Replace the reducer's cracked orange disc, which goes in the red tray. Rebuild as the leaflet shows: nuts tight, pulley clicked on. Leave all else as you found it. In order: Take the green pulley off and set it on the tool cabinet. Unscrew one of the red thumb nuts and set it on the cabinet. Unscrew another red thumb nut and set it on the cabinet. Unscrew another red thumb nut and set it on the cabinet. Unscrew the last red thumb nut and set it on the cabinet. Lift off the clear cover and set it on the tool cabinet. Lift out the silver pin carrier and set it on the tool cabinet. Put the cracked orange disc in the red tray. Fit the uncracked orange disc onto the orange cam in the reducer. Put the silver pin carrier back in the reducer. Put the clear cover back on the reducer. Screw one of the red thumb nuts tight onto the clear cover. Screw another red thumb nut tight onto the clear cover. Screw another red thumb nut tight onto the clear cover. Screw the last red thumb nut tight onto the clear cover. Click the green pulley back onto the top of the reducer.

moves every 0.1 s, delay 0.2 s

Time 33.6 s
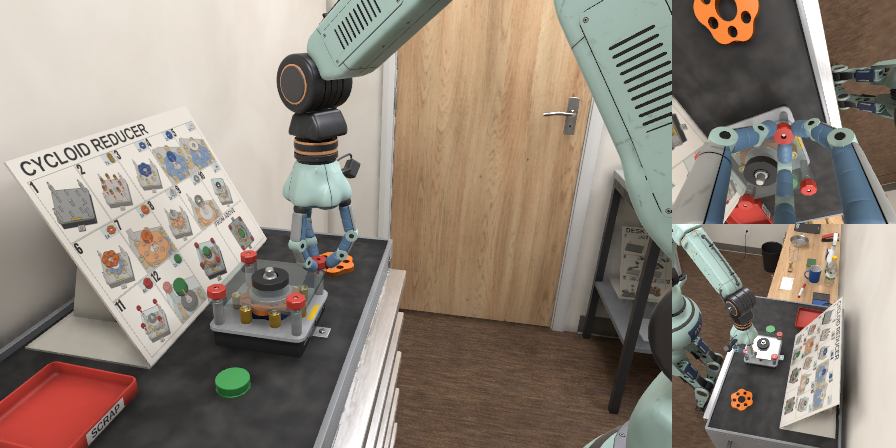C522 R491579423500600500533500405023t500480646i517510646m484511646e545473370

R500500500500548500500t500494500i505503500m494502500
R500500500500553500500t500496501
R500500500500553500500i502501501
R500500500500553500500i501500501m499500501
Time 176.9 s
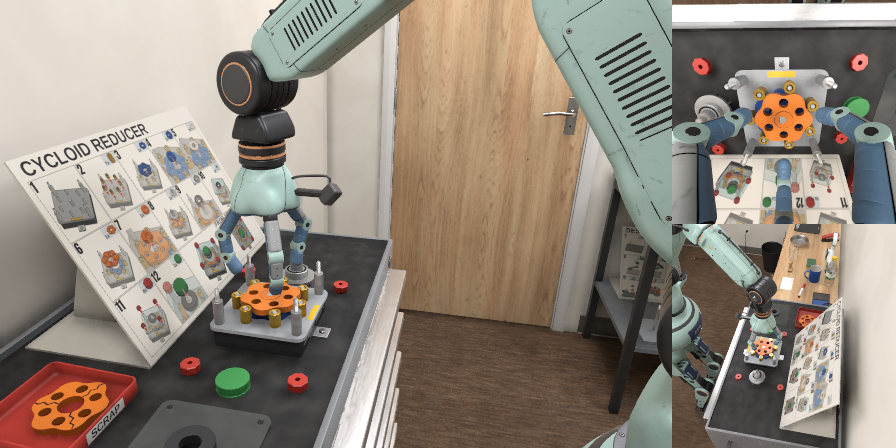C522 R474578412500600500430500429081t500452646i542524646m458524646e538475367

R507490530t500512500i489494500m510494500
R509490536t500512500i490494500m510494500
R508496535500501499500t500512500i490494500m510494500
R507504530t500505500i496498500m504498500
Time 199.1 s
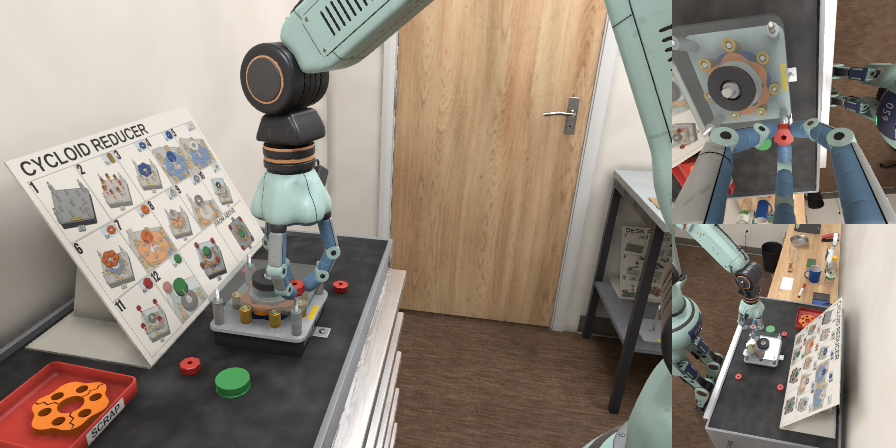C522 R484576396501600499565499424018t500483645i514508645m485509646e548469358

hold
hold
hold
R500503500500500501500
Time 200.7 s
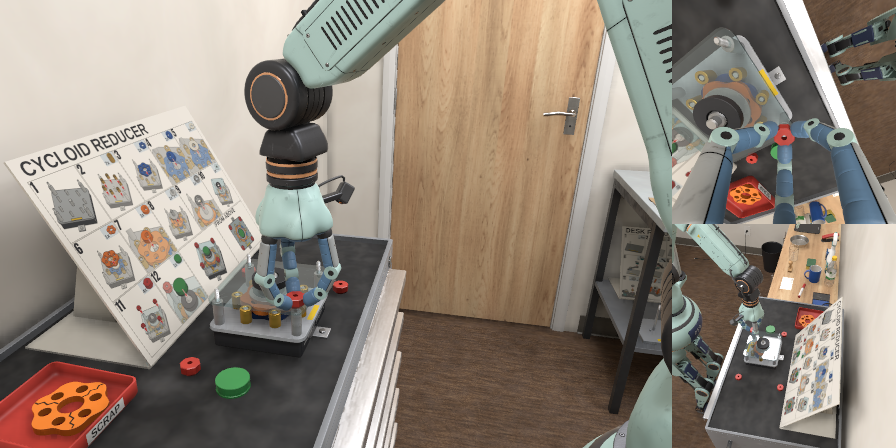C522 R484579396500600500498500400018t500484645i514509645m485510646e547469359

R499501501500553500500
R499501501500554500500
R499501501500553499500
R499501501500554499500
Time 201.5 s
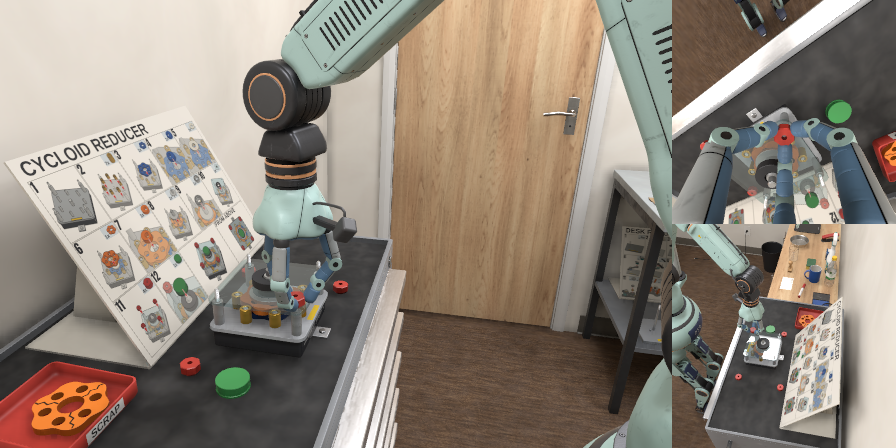C522 R484579396500600499400500507018t500484645i514509645m485510646e547469359

R500501502501553500500
R500501502500553500500
R500501502500554500500i469488479m529481477
R500501502500554499500
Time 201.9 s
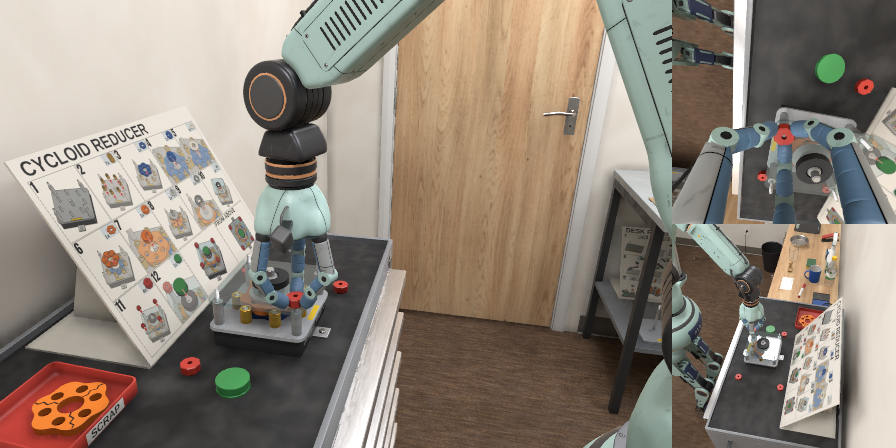C522 R484579396499600500436500577018t500484645i514509645m485510646e547469359

R500501502500555499500
R501501502500555500500
R501501502501554500500
R501501501501554500500
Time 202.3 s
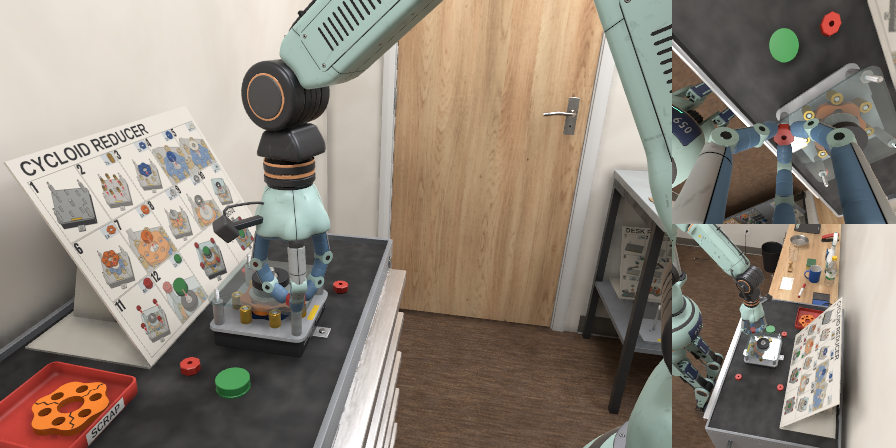C522 R484579396500600499512501599018t500483645i514509645m485509646e547469359

R501501501500553500500
R501501501500554499500
R501501501500554499500
R501501500500554500500
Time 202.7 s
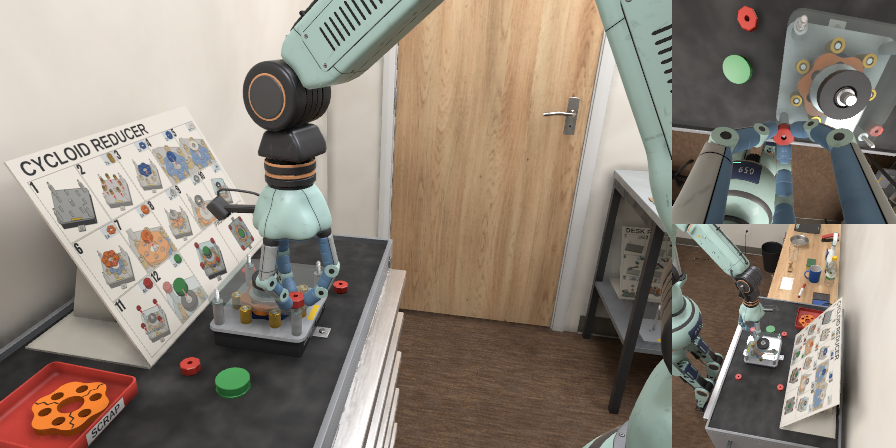C522 R484579396500600499580501560018t500483645i514509645m485509646e547469359

R501501500501554500500
R501501500501550499500
R501501500500531499500i471488480m530483478
R501501500500512500500
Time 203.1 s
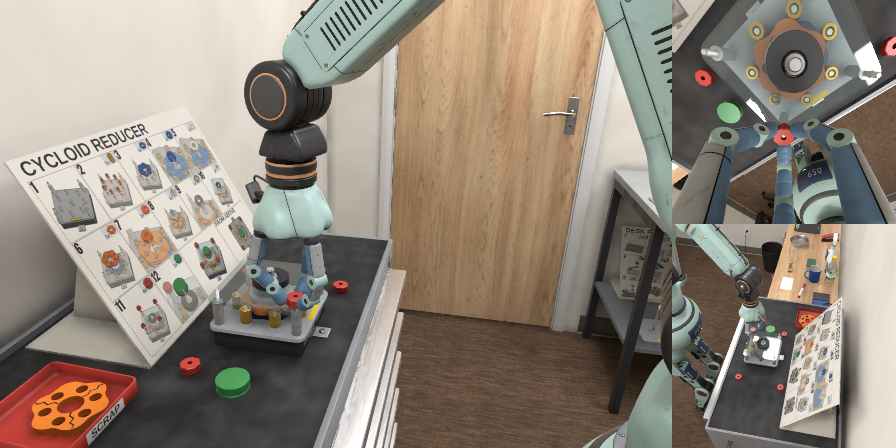C522 R484579396499600500599501486018t500483645i514509645m485509646e547469359

R500501500500502500500
hold
Rt500517491i477490486m524486484
R501501500500498500500t500506497i491497496m509495496
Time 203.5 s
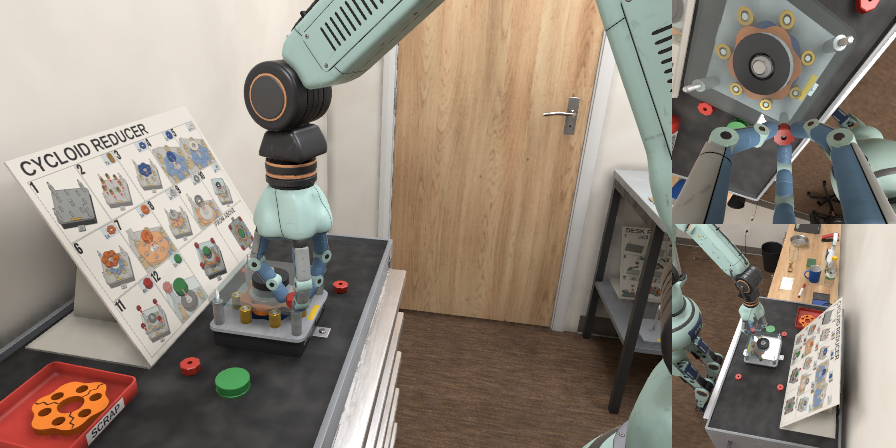C522 R484579396499600500597500475018t500484645i514509645m485509646e547469359

R501501500500496500500t500499500i501500500m499500500
R500501500500487500500t500497500i503502500m498501500
R500501500500476500500t500496500i504502500m497503500
R500501500500461500500i503502500
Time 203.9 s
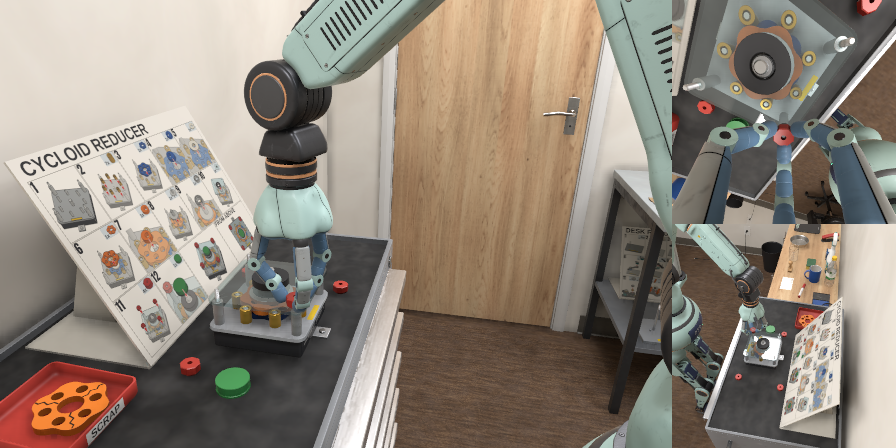C522 R484579396499600500599501484022t500481646i515510645m482510646e547469359

R500500500500450500500t500498500m498502500
R500500500500444500500t500498500i502501500
R500500500500445500500t500498500i503501500m498500500
R500500500499445500500t500497501i503501501m498500500
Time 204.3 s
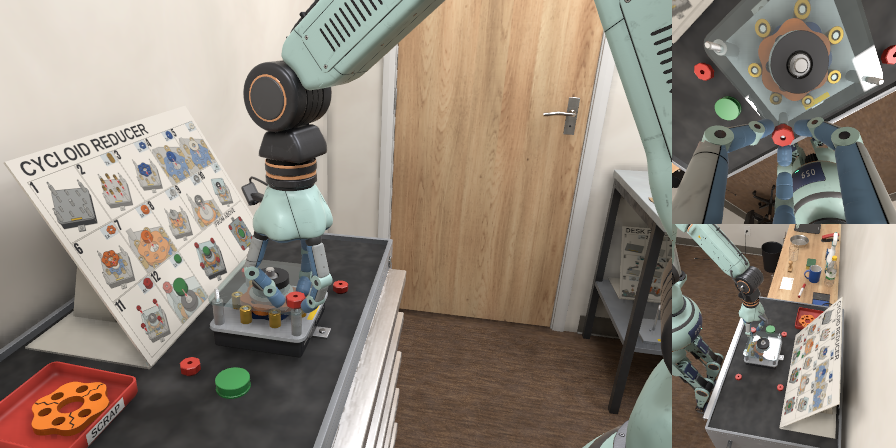C522 R484579396500600500591500540028t500478646i518512646m480512646e547469359

R500499500499444500500
R500500500500444501500i502500501
R500500500500444501500
R500500500500444500500i501500500
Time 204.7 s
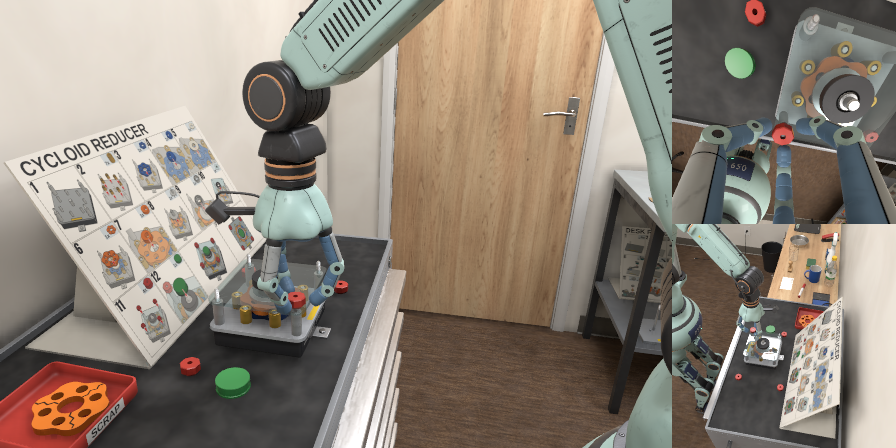C522 R484579396500600500522500598034t500475646i521513646m478512646e547469359

R500500500500445500500
R500500500499444500500
R500500500499445500500
R500500500500444500500
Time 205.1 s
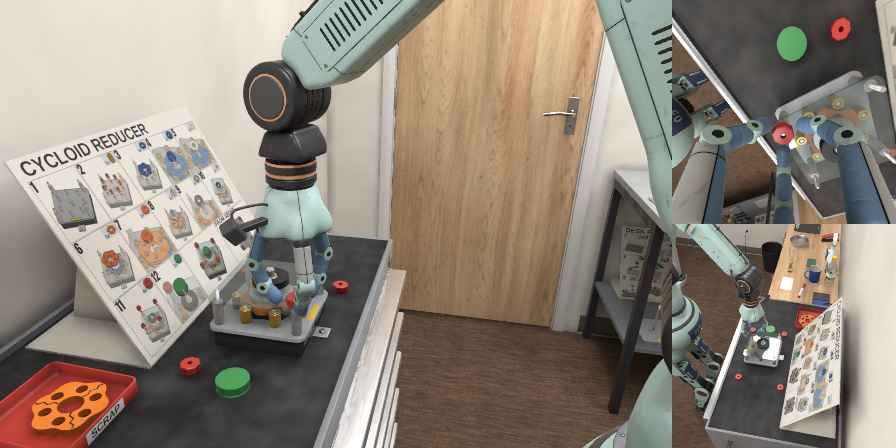C522 R484579396500600500451500587034t500475646i522512646m478512646e547469359

R500500500500444500500
R500500500500445500500
R500500500500445500500
R500500500499444500500
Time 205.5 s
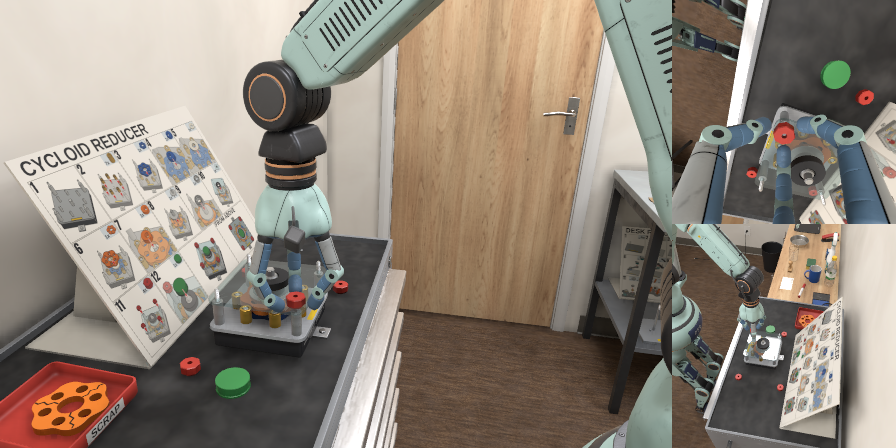C522 R484579396500600500403500522034t500475646i522513646m478512646e547469359

R500500500499444500500
R500500500500444501500
R500499500500444501500
R500499500500445500500
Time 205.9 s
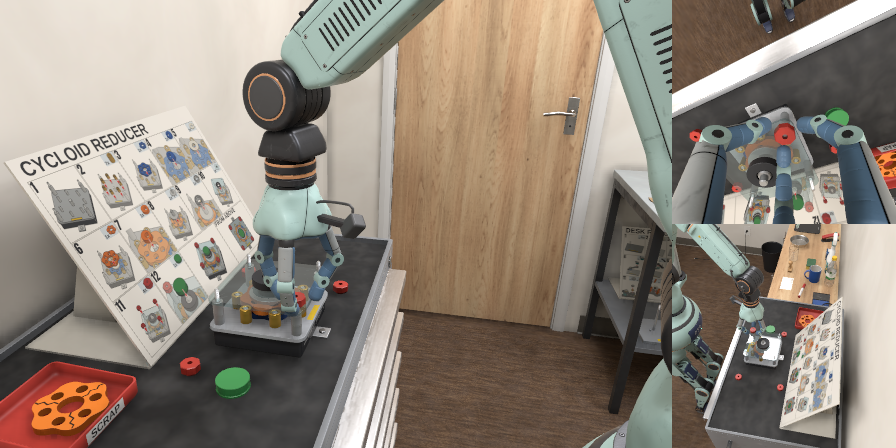C522 R484579396500600499418500442034t500475646i522513646m478512646e547469359

R500500500500444500500
R500500500500445500500
R500500500500444500500
R500500500500444501500
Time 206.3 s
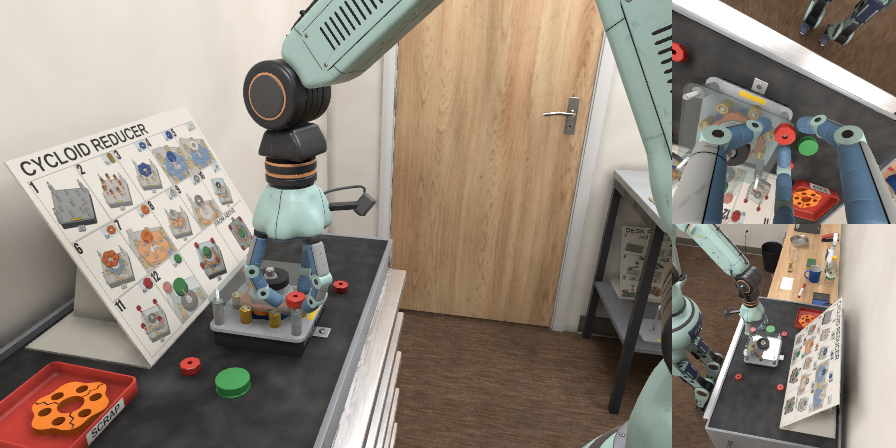C522 R484579396500600500498500400034t500475646i522513646m478512646e547469359

R500500500499448501500
R500500500500468500500
hold
R500500500500498500500
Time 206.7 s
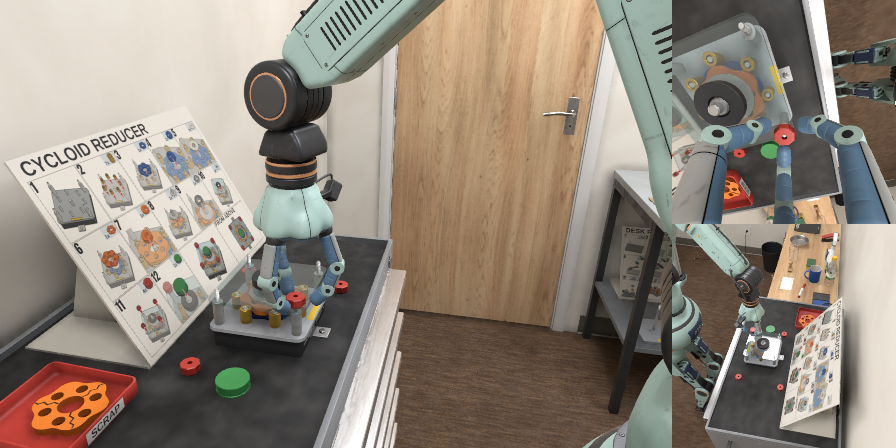C522 R484579396500600499562500422034t500475646i522513646m478512646e547469359

hold
hold
Rt500505500i496498500m504498500
hold
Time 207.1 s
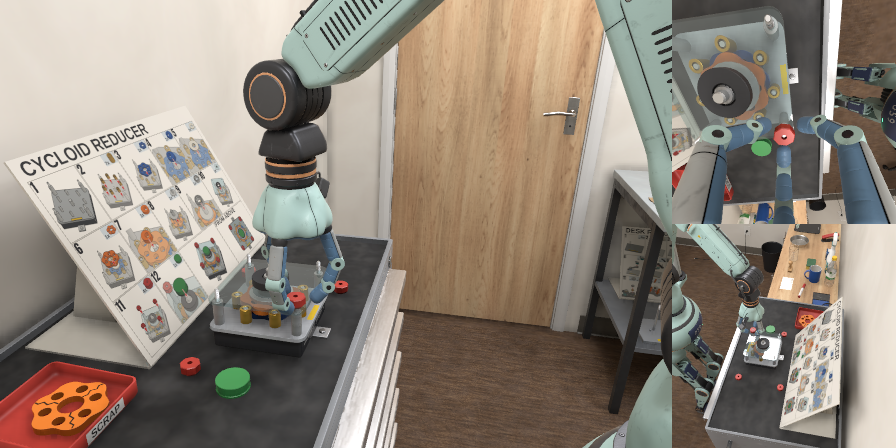C522 R484579396500600499564500423034t500475646i522513646m478512646e547469359

Rt500505500i496498500
Rt500504500i496498500m504498500
Rt500501500i499500500m501500500
Rt500509496i489494495m511494495
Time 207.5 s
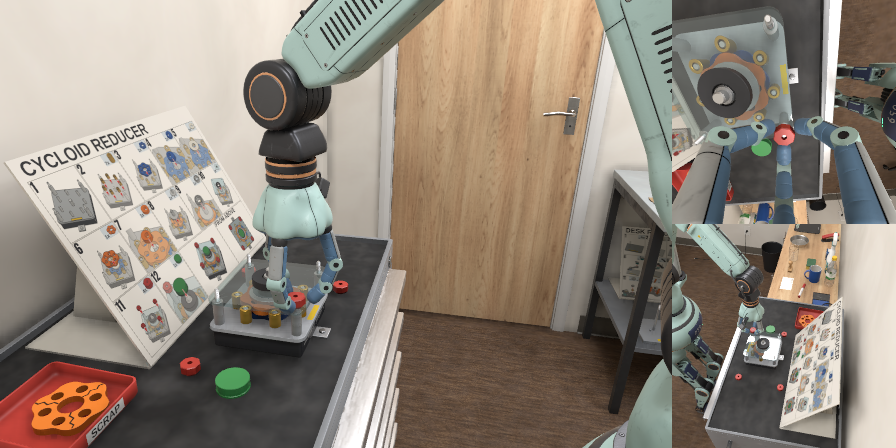C522 R484579396500600499563500423025t500481647i518510646m482510646e547469359

Rt500514493i483490490m518490490
Rt500511495i487492493m514492493
R500500500500504500500t500512494i486492492m516490491
R500499500500523500500t500514493i483490490m519489489
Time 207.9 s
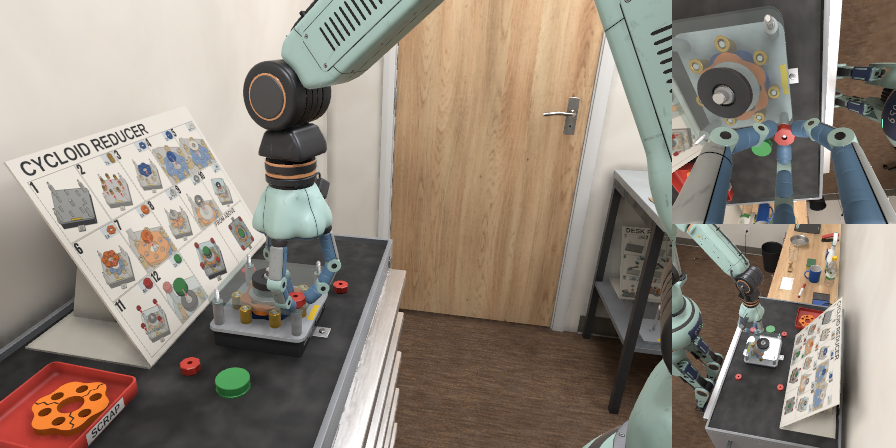C522 R484579396500600499563500422020t500483646i515509645m484509646e547469359

R500499500501543499500t500516492i481490489m520488488
R501499500501551499500t500517491i479490487m521486486
R500499500501553500500t500519490i476489485m523484484
R500499500500555500500t500521488i473488482m525482481
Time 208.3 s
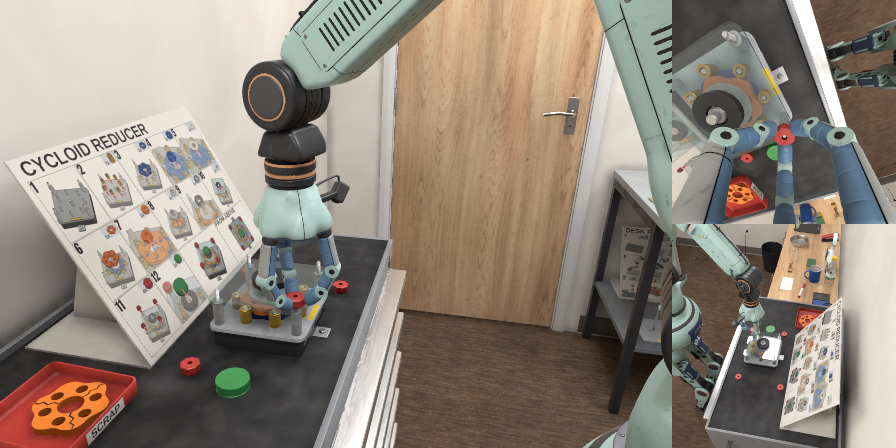C522 R484579396500600500517500401019t500483645i515507645m485510646e547469359

R500499500500554500500i472487481m526481480
R500499500501554500500
R500499500501554500500i472488481
R500499500500554500500
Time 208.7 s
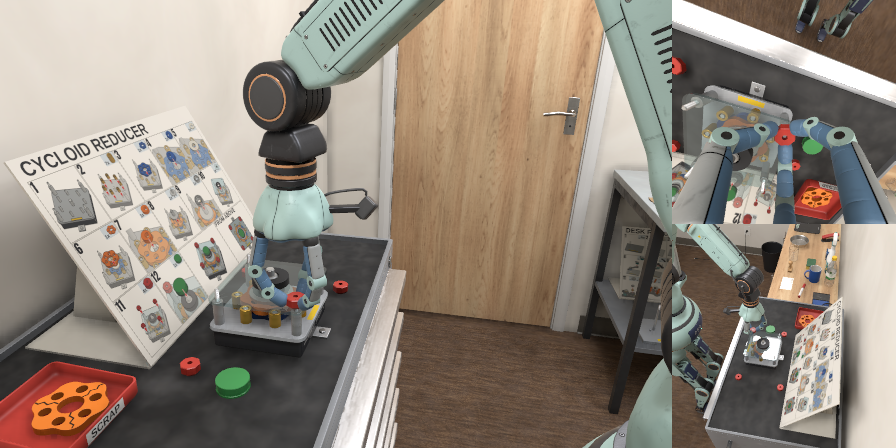C522 R484579396500600500432500427018t500484645i515507645m485510645e547469358

R500499501500554500500
R499499501500554500500
R499499501501555500500
R500499501501554500500t500522487i471489481m525481480
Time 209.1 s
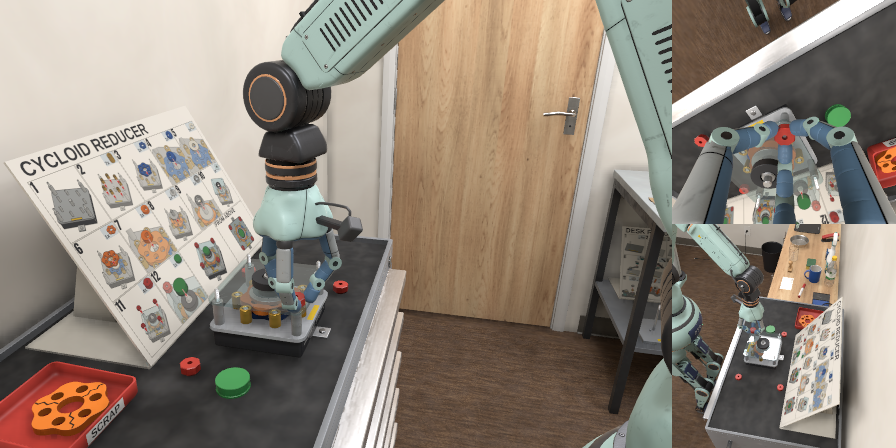C522 R484579396500600500400500499018t500484645i515507645m485510645e547469359

R500499501500553500500
R500499501500555500500
R500499502501554500500
R500499502501555500500
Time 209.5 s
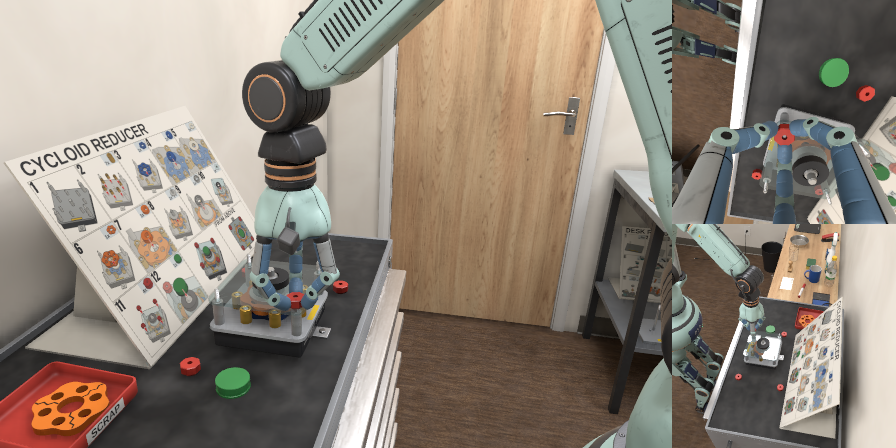C522 R484579396500600500423500563018t500484645i515507645m485510645e547469359

R501499502500553500500i471490481m525480480
R501499502500554500500
R501499502501555500500
R501499501501554500500
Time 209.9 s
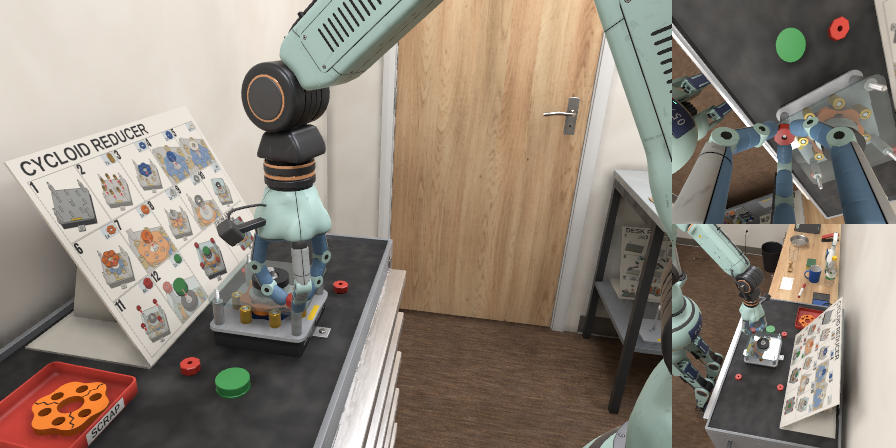C522 R484579396500600500493500600018t500483645i515507645m485509645e547469359

R502499501501553500500
R502499501500554500500
R502499501500554500500i471491481
R502499501501553500500
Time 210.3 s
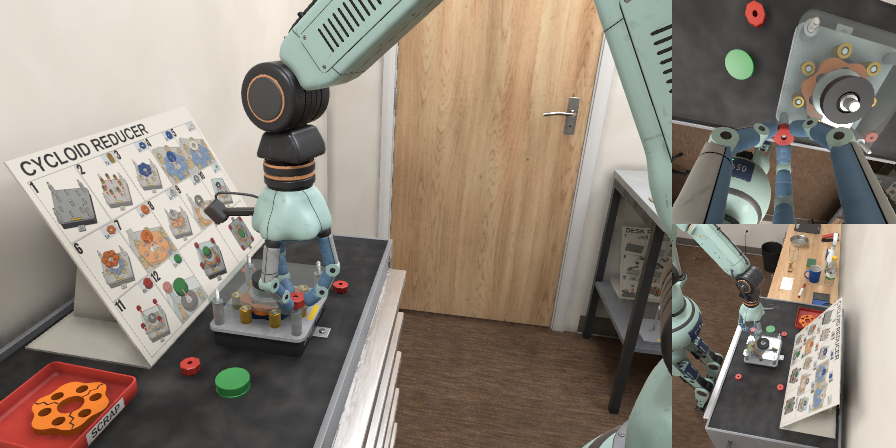C522 R484579396500600500575500567018t500483645i514507645m484509645e547469359

R502499500501554499500
R502499500500553500500
R502499500500550500500
R502499499500531500500
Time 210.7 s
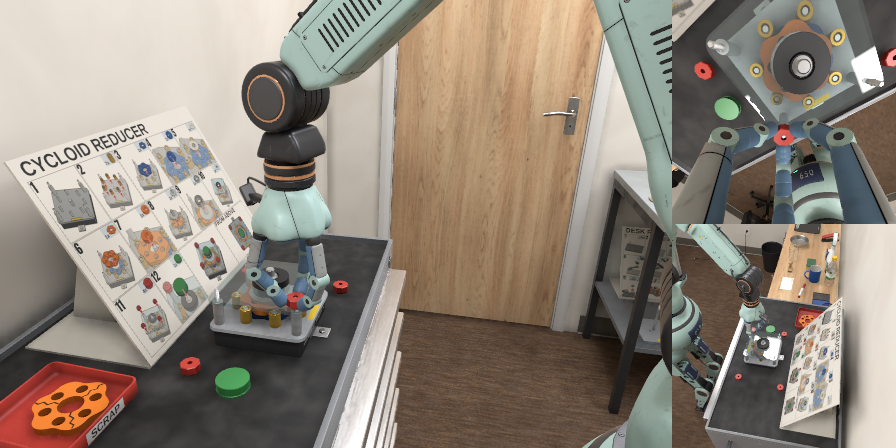C522 R484579396499600500600501493018t500483645i513508645m483508646e547469359

R501499499500512499500i473490482m528482479
hold
hold
R501499499500498500500t500517491i480491488m522485486
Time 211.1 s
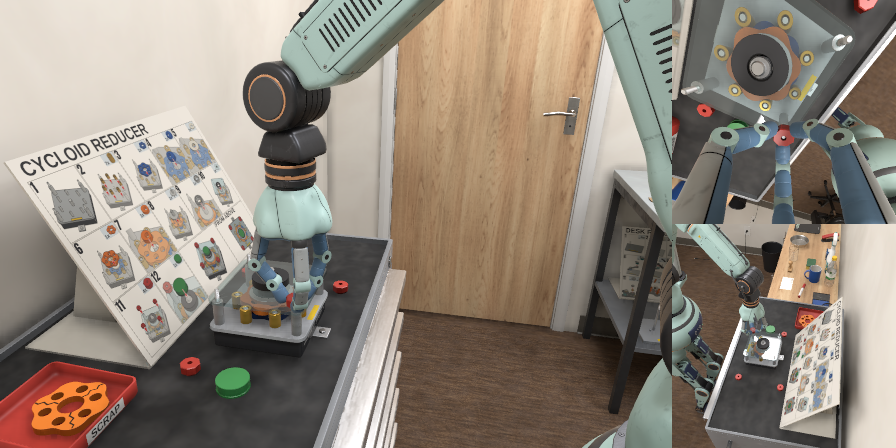C522 R484579396500600500596500474018t500483645i513508645m483508646e547469359

R501499499500495500500t500506497i492497496m508495496
R501499499500487500500t500499500i501500500m499500500
R501499499500476500500t500497500i503502500m498502500
R501500499500462500500t500496500i504502500m497503500
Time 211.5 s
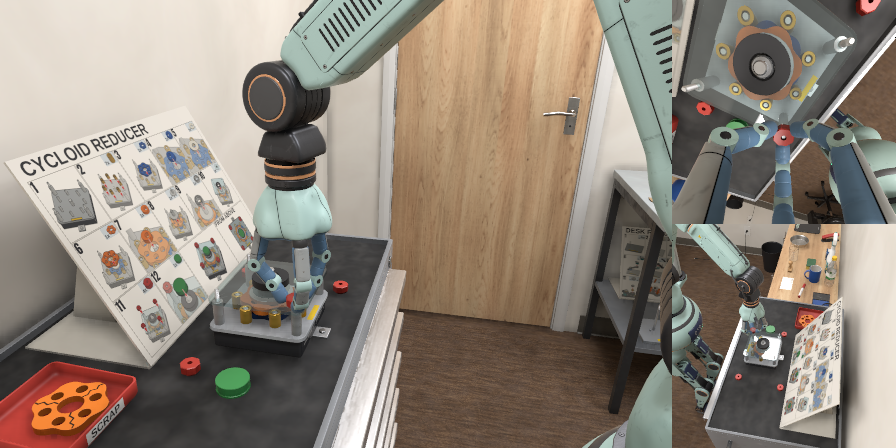C522 R484579396500600500599500487022t500481646i515509645m481508646e547469359

R501500499500450500500
R500500500499446500500m498501500
R500500500499445500500t500498500i503501500m499501500
R500500501500444500500t500498500i503502501m499501500
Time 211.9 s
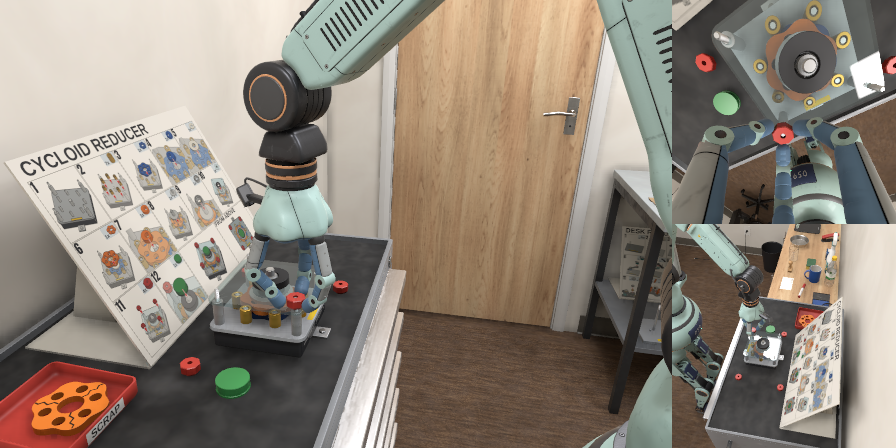C522 R484579396500600500587500549028t500478646i518511645m479511646e547469358

R500500500500445500500t500498500i503502501m499502500
R500500500500444500500
R500500500499445500500t500499501i502501501
R500500500499444500500t500499501
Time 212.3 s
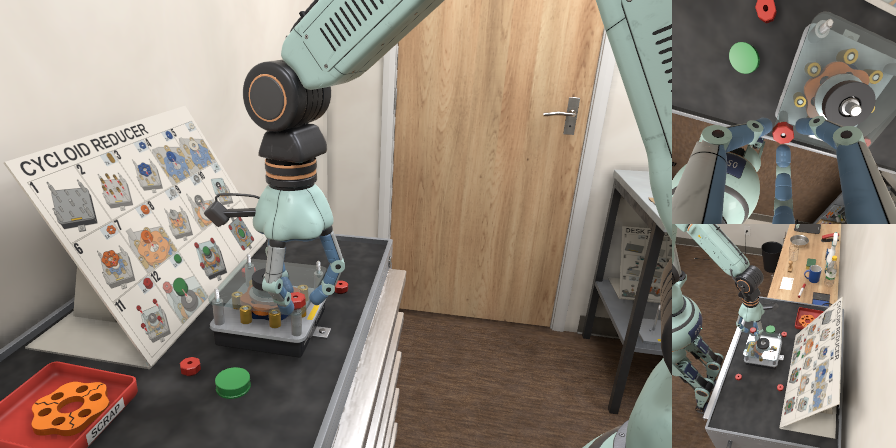C522 R484579396500600500523500597033t500476646i521512646m478512646e547469358

R500500500500445500500
R500500500500444500500
R500500500499443500500
R500500500499444500500
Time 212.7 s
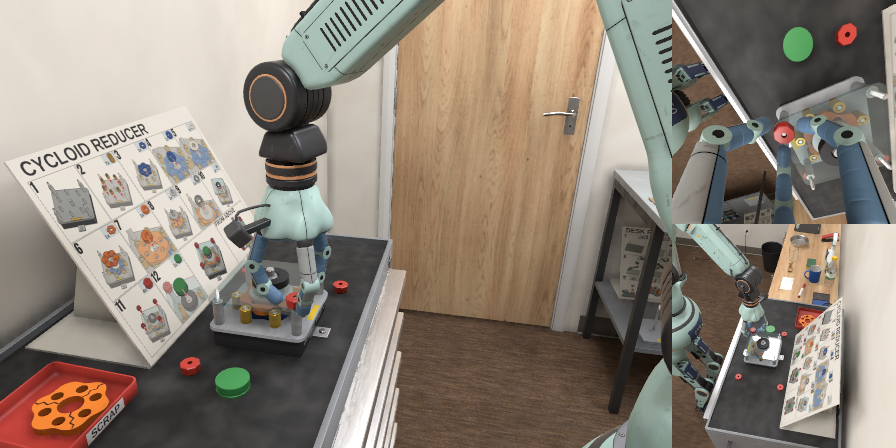C522 R484579396500600500444500583035t500475647i522513647m478513646e547469358

R500500500500445500500
R500500500500444500500
R500500500500444500500
R500500500500444500500
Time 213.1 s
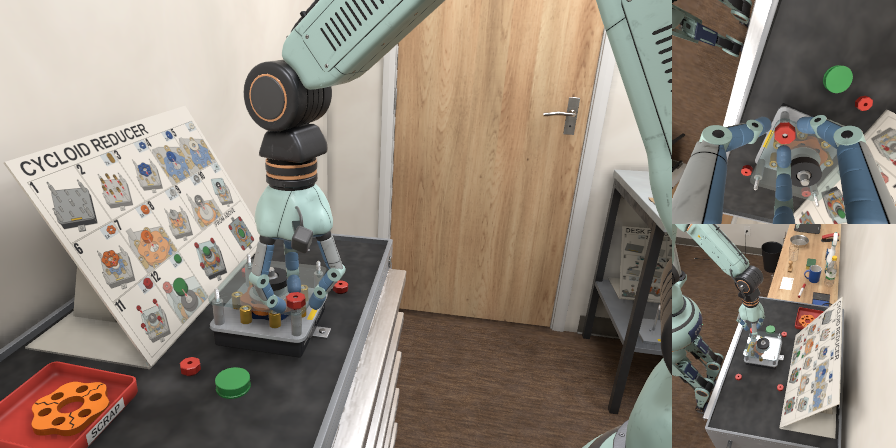C522 R484579396500600500401500514035t500475647i522513647m478513646e547469358

R500500500500445500500
R500500500500445500500
R500500500500444500500
R500500500500445499500
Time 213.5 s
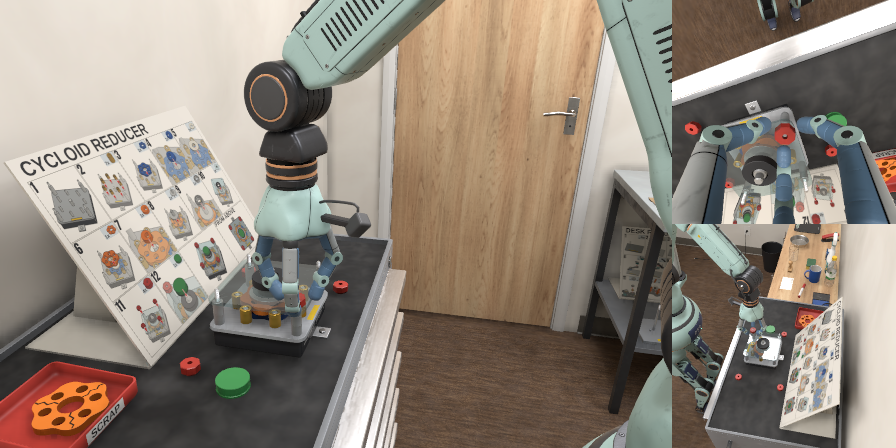C522 R484579396500600500430500428035t500475647i522513647m478513646e547469358

R500500500500444499500
R500500500499444500500
R500500500499445500500
R500500500500444500500
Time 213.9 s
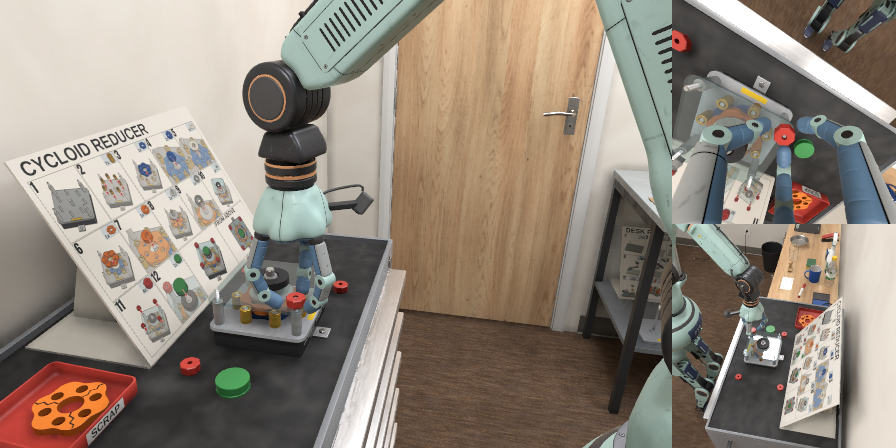C522 R484579396500600500496500400035t500475647i522513647m478513646e547469359

R499500500500447500500
R500500500500467500500
R500500500500489500500
hold
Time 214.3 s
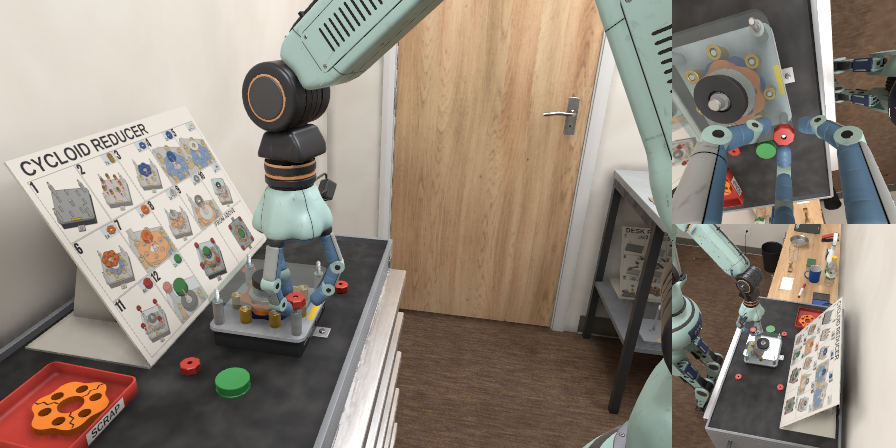C522 R484579396500600500561500421035t500475647i522513647m478513646e547469359

hold
Rt500506500i496497500m503498501
hold
Rt500506500i495497500m504498500
Rt500504500i495497500m505497500
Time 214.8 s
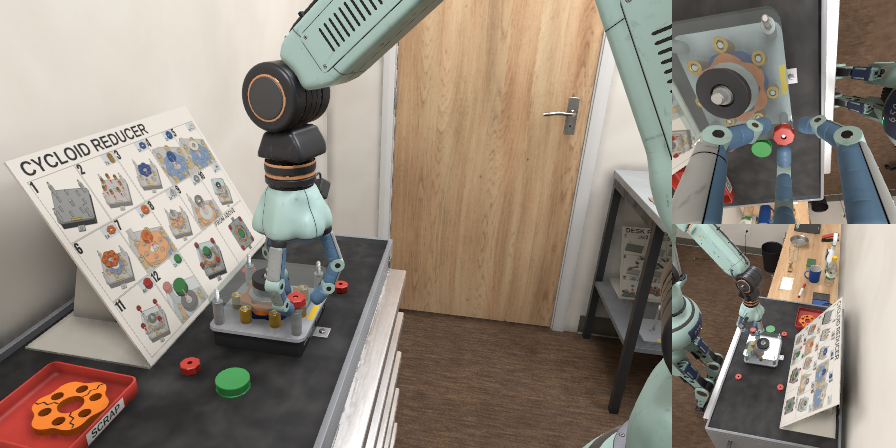C522 R484579396500600500562500422029t500479647i520511647m480512647e547469359

Rt500504498i495498498m505497498
Rt500512494i486492492m514492492
R500500500500504500500t500519490i479488486m522487486
R501499500500522500500t500517491m521488487
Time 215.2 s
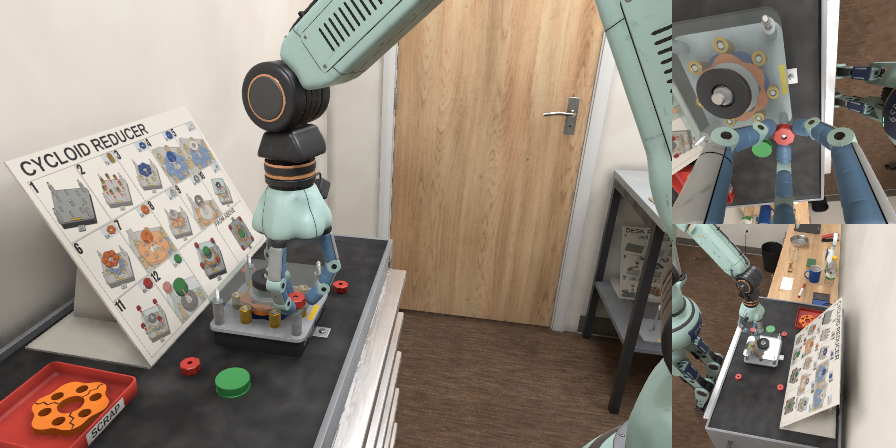C522 R484579396500600500562500422022t500481647i516509646m483510647e547469359

R501499500500542501500t500516492i482490489m519489489
R501499500500552501500t500517491i480490487m521487487
R500498500500553500500t500519489i477488484m523485484
R500499500500553499500t500521488i474487482m526483481
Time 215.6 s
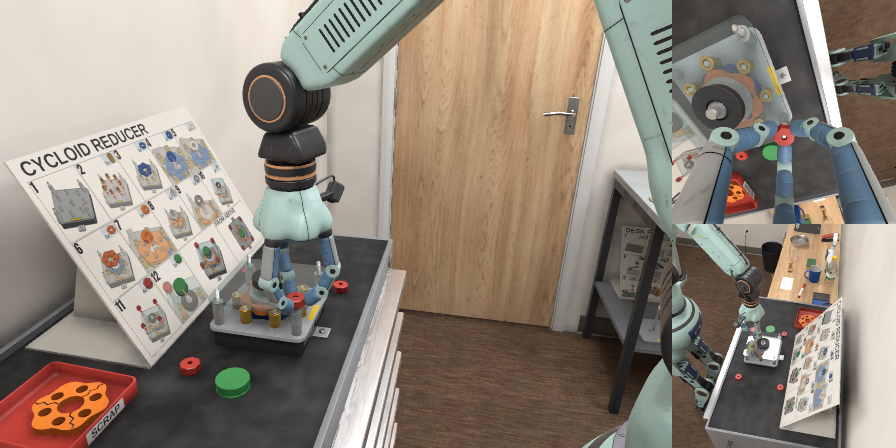C522 R484579396499600500515500401019t500483646i515507645m485510646e547469358

R500499500500554500500t500522487i472487481m526482480
R500498500500554500500m526481480
R500498500500554500500m525481480
R500498500500554500500i471488480
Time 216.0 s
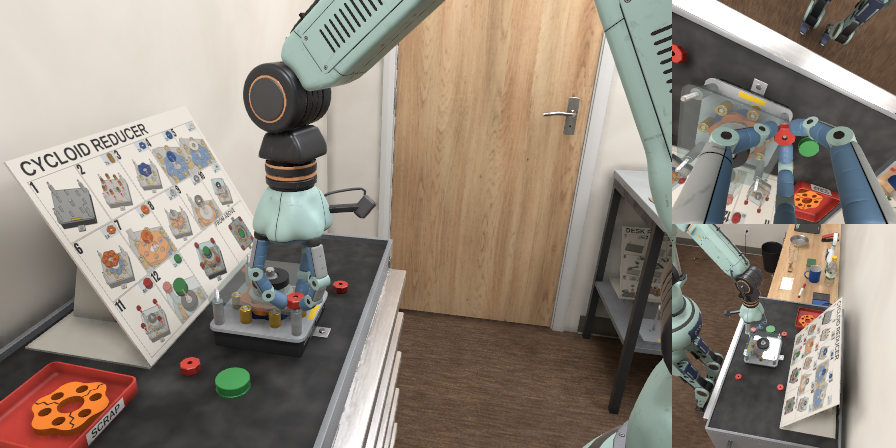C522 R484580396500600500448500415018t500484645i516506645m486511645e547469359

R500498500500554500500
R500498501500554500500
R500498501500554500500
R500499501500554500500i471489480m524480480
